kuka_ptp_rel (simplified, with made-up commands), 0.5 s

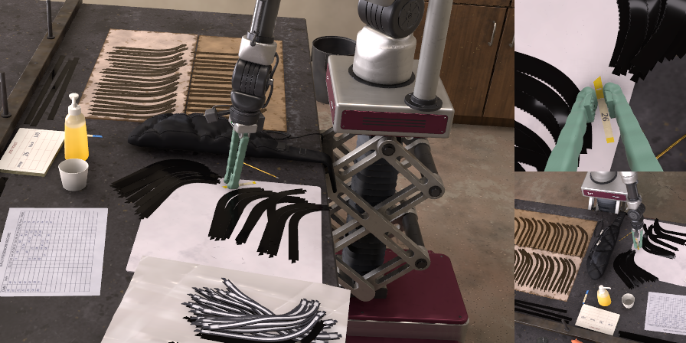R joints -39 47 2 120 141 -8 56, 396 292 21, 11 4 -99, 37 -93 1, 8. Torso joints 191. Camera 400 1936 1037, -3 -86 -52, -100 -1 7

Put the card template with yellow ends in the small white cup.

PTP_REL {A1 -1.18, A2 0.81, A3 -1.39, A4 -0.07, A5 -0.14, A6 1.32, A7 0.57}
GRIP(0.0)
